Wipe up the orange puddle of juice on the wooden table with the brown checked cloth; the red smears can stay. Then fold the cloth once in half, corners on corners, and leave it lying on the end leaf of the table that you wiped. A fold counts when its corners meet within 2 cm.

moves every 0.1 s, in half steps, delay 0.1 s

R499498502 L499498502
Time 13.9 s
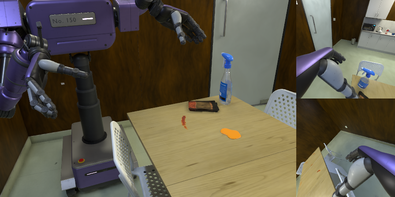C523 R413572452587539470456537418168t526482716i537682718m507683719r478684713l451681680e285617527 L556545559546576455433497426168t526518716i537318718m507317719r478316713l451319680e552433653

hold
L501498502498498501500
L502498501494498502500
L504498501490496503500
L507498502488494501500
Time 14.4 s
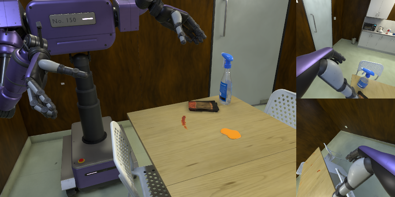C523 R413572452587539470456537418168t526482716i537682718m507683719r478684713l451681680e285617527 L557545559546575453434494425168t526518716i537318718m507317719r478316713l451319680e553433653

L509498502486492502500
L508498500483490505500
L510498499479486506500e509510489
L513498501476484504500e509510489
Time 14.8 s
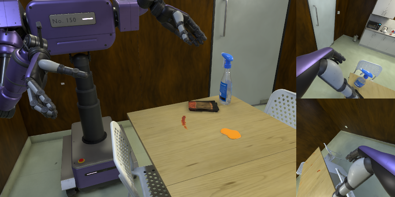C523 R413572452587539471456537418168t526482716i537682718m507683719r478684713l451681680e285617527 L559544558548570447439483422168t526518716i537318718m507317719r478316713l451319680e555436657

L512498499472484505500e513516494
L515500500471482508500e516520500
L517500502469480508500e517522502
L516500500467480509500e518526504
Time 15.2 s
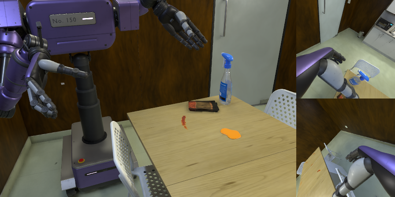C523 R413572453587539471456537418168t526482716i537682718m507683719r478684713l451681680e285617527 L562544556552561440451463421168t526518716i537318718m507317719r478316713l451319680e559441662

L516500500466478511500e518528504
L515502500464476512500e519528503
L515504500462474514500e519530501
L515508502461472517500e518534504
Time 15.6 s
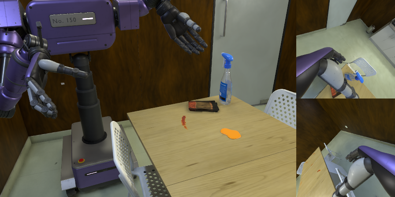C523 R413572453587539471456537418168t526482716i537682718m507683719r478684713l451681680e285617527 L566544555559548434469438428168t526519716i537318718m507317719r478316713l451319680e564449670

L515506500461470517500e522536504
L511510501462470519500e521538502
L510512499460470519500e518536505
L508514500458470522500e516540506
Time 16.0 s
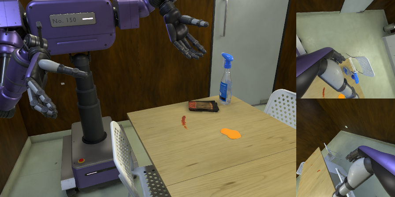C523 R413572452587539471456537418168t526482716i537682718m507683719r478684713l451681680e285617527 L570546554568536436495416447168t526519716i537318718m507317719r478316713l451319680e569460677

L504516499459470524500e518544505
L501518498459468526500e518544504
L499520496459468526500e517546502
L496522495460470528500e513544503
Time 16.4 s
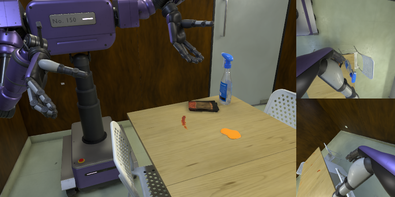C523 R413572452587539471456537418168t526482716i537682718m507683719r478684713l451681680e285617527 L571550552579529446524404483168t526519716i537318718m507317719r478316713l451319680e574478684

L495522495462470529500e513542501
L490522492463470531500e513544501
L484522488463472533500e508536500
L482520486465472532500e506520498
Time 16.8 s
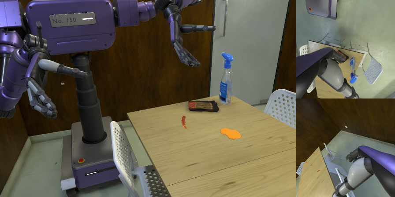C523 R413572452587539471456537418168t526482716i537682718m507683719r478684713l451681680e285617527 L569555550584533457543411516168t526519716i537318718m507317719r478316713l451319680e577489687

L477520485468474534500e505516496
L472520483468476534500e505518496
L471518479468478534500e503512497
L465516476470480535500e502500493
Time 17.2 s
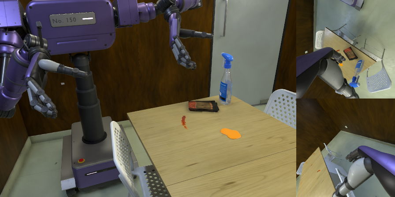C523 R413572452587539470456537418168t526482716i537682718m507683719r478684713l451681680e285617527 L564561545583544467555432548168t526519716i537318718m507317719r478316713l451319680e578496688

L456510468473484536500e502488485
L452534476479486537500e515564479
L463510477472486535500e518672483
L473498476470486533500e507712481
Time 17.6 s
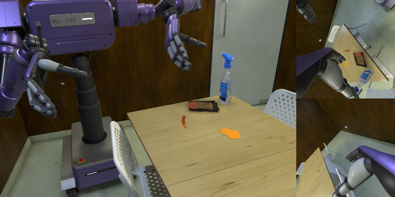C523 R413572452587539470455537419168t526481716i537682718m507683719r478684713l451681680e286617527 L554567539575560471560458568168t526519716i537317718m507317719r478316713l451319680e579501686

L469488471470484535500e498642476
L458500476476484533500e497558480
L463506479483488528500e502522483
L472496481482490524500e500522484
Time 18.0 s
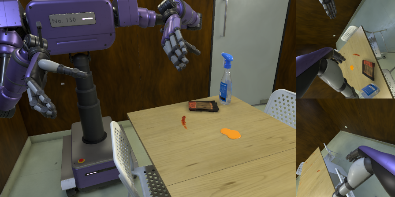C523 R413572452587539470455537419168t526481716i537682718m507683719r478684713l451681680e285617527 L546566531563571468557486581168t526519716i537317718m507317719r478316713l451319680e579532683

L469494484484492523500e500528484
L469492484485496523500e498530484
L475496486489496520500e500532484
L480496489488496518500e500528484
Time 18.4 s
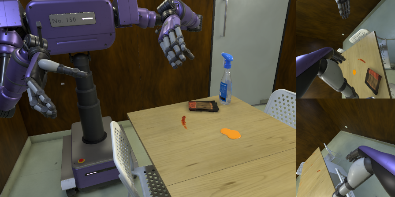C523 R413572452587539470455537418168t526481716i537682718m507683719r478684713l451681680e285617527 L538565525552578465551505586168t526519716i537317718m507317719r478316713l451319680e579535681

L481494493489498513500e498528484
L484496496492500510500e498530484
L491494498494500508500e497530482
L495498504496500507500e497526482
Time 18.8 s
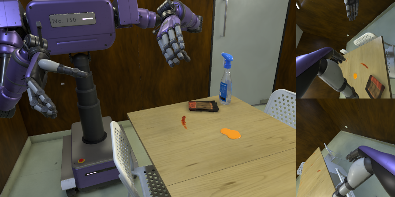C523 R413572453587539470456537418168t526481716i537682718m507683719r478684713l451681680e285617527 L534565522545580462547515587168t526519716i537317718m507317719r478316713l451319680e579536680

hold
L502500508
hold
hold
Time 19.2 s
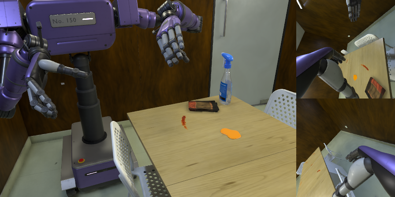C523 R413572453587539470456537418168t526481716i537682718m507683719r478684713l451681680e286617527 L533565521544581461547517587168t526519716i537317718m507317719r478316713l451319680e579536681

hold
hold
hold
L505498511
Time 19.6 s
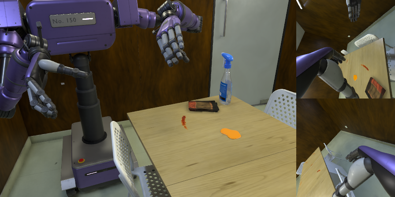C523 R413572452587539470456537418168t526481716i537682718m507683719r478684713l451681680e286617527 L533565521543581460547517586168t526519716i537317718m507317719r478316713l451319680e579536681

hold
hold
hold
hold
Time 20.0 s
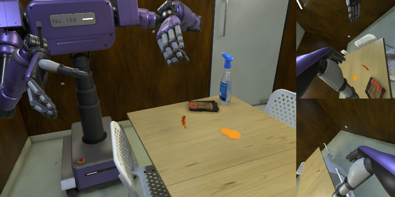C523 R413572452587539470456537418168t526481716i537682718m507683719r478684713l451681680e286617527 L533565521543581460547517586168t526519716i537317718m507317719r478316713l451319680e579536681

Li499500500m500509500r500502500
Li495500500m500550492r500531501l501510505
Li492500499m501591458r501583481l505554510
Li492500499m503587426r504607430l511603480
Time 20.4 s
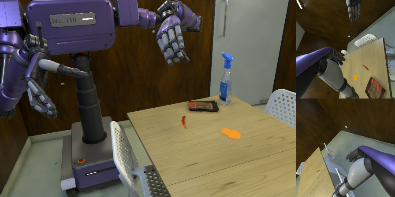C523 R413572452587539470456537418168t526481716i537682718m507683719r478684713l451681680e286617527 L533564521544581460547517587157t526519716i534318718m507352715r478337714l452326684e579536681

Lm505550425r504573412l511598430
Lm503516455r503526429l508550423
Li499500500l501506451
Lm500501495l501499486
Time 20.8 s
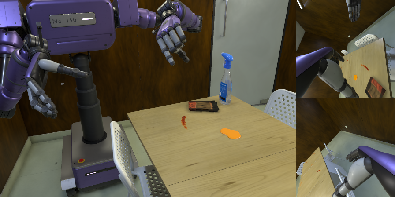C523 R413572453587539470456537418168t526481716i537682718m507683719r478684713l451681680e286617527 L533564521544581460547517587122t526519716i527318717m511423633r482430621l463434617e579536681

Lt500499500i499503501r500500497l501499492
L514514505502496499500t500491501i500517502
L528540495504490499500t500487501i500518502e497552459
L538558488504486499500t500484501i500514501e491574453
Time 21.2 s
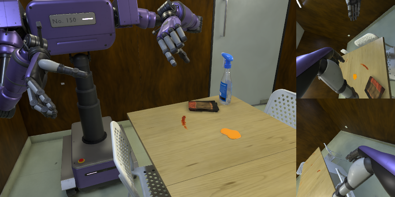C523 R413572453587539470456537418168t526481716i537682718m507683719r478684713l451681680e286617527 L534567521545581462545516588110t527513717i527330720m511424630r482430616l463431605e579537681

L542562487505486496500t500487501i500511500e489584451
L541558489505486496500t500487500i500511500e486582450
L541558489505484496500t500488500i500511500e487578452
L542558488505484496500t500489500i500511500
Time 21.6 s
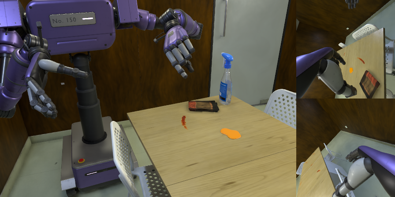C523 R413572453587539470455537419168t526481716i537682718m507683719r478684713l451681680e286617527 L545582518550582473534510594081t527493718i527347720m511424630r482430616l463431605e578550673

L543560490505484496500t500489500i500511500
L543556490503486497500t500490500i500511500
L543558490505486495500t500490500i500512500
L545558492505488495500t500490500i500512500
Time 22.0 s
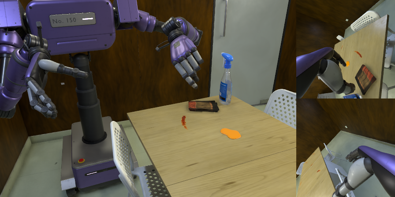C523 R413572453587539470455537418168t526481716i537682718m507683719r478684713l451681680e286617527 L555595515554582483523505597061t527480718i527361720m511424630r482430616l463431605e575559668

L545558492501490498500t500490500i500512500
L548554493499494498500t500490500i500512500
L546550496499496498500t500490500i500512500
L541544497499496498500t500490500i500506500
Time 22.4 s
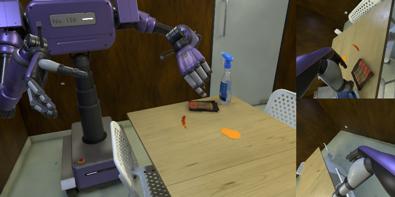C523 R413572453587539470456537418168t526481716i537682718m507683719r478684713l451681680e286617527 L563606514556582488518503598043t527469718i527375720m511424630r482430616l463431605e574563668

L533536499499496498500t499490500i499505500
L523522500t500500499
Lt501492498i501512497m500500497r500500497l501500497
L503498503t500495500i500501499m500500501r500500499l500500499
